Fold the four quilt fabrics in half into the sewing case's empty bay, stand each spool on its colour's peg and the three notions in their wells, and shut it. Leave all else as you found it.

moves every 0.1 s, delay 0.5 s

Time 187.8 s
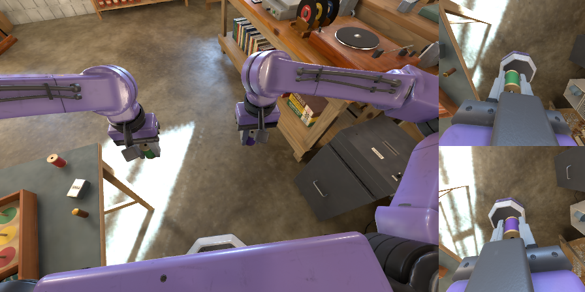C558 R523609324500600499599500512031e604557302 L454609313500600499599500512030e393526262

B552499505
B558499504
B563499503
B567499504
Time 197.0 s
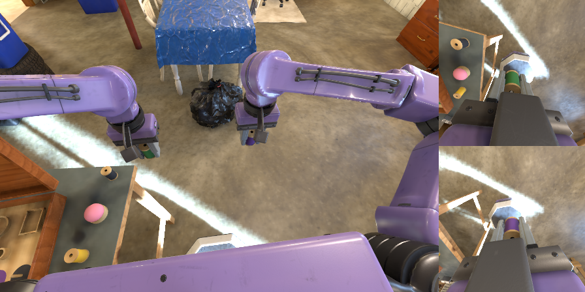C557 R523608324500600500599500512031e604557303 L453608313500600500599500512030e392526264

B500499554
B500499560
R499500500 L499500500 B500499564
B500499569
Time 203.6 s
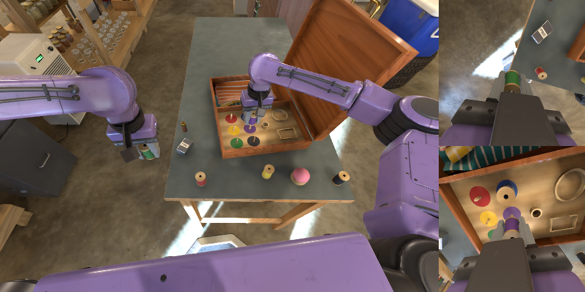C558 R531630360500600500599500513031e597571309 L453609313500600500599500512030e392526262

R500507500
R500507500
R500506500
R500506500
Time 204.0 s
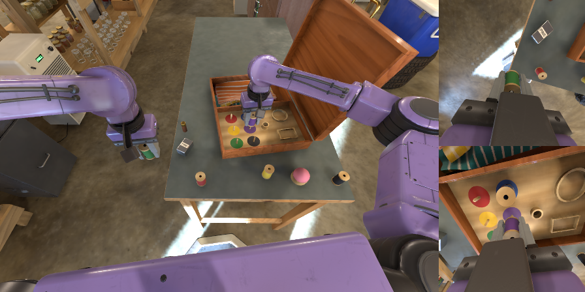C558 R531632360500600500599500514031e597572309 L453609313500600500599500512030e392526262

R500506500
R500507500
R500507500
R500507500
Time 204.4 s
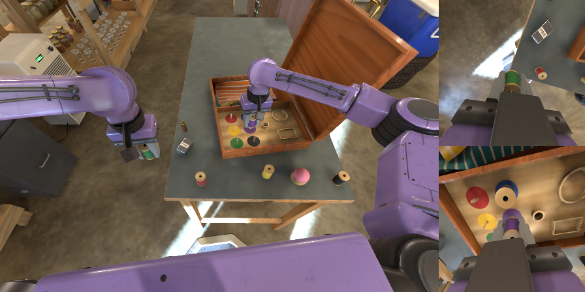C558 R531634360500600500599500513031e597573309 L453609313500600500599500512030e392526262

R500506500
R500506500
hold
R499503500
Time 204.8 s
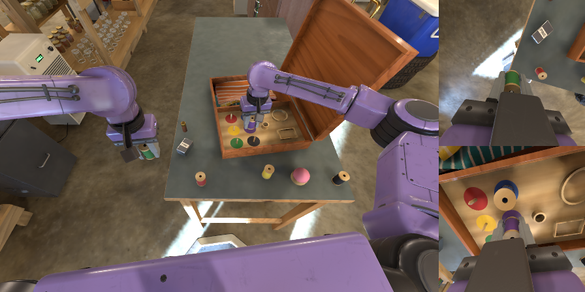C558 R531636360500600500599500513031e597574309 L453609313500600500599500512030e392526262

hold
hold
R500500499
hold
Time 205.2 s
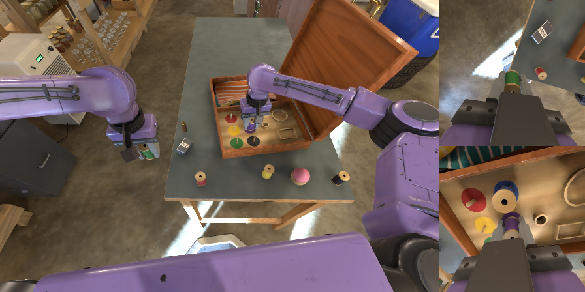C558 R531638360500600500599500513031e597574309 L453609313500600500599500512030e392526262

hold
R500501500e501504499
R500502500
hold
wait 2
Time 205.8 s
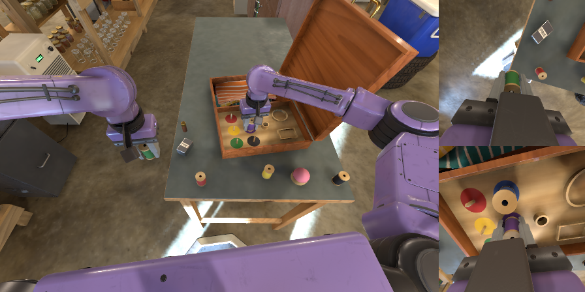C558 R531639360500600500599500513031e597575309 L453609313500600500599500512030e392526262

hold
R500500499500500500516
hold
hold
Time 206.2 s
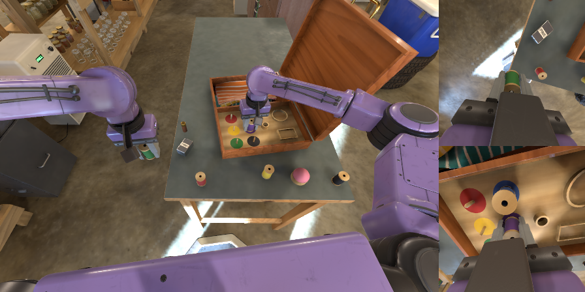C558 R531640360500600500599500513031e597576309 L453609313500600500599500512030e392526262

R500500500
hold
hold
R500490500 L502500501
R500478500 L505500502
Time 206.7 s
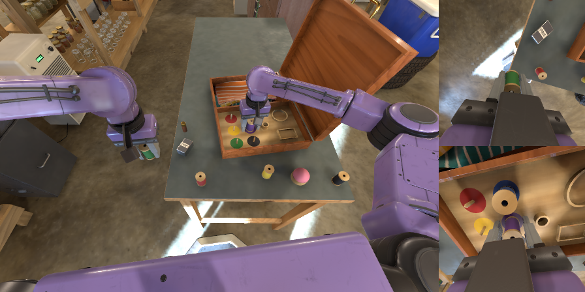C558 R531640360500600500599500513047e597576309 L453609313500600500599500512030e392526262

R501462499e503484499 L510500503500499500500
R504453495500501500500e506480496 L515500504e506496506
R513456483e516481490 L522501508
R522465470e528484481 L528502511
R529477459e537490473 L531502514
R534485454 L534503515
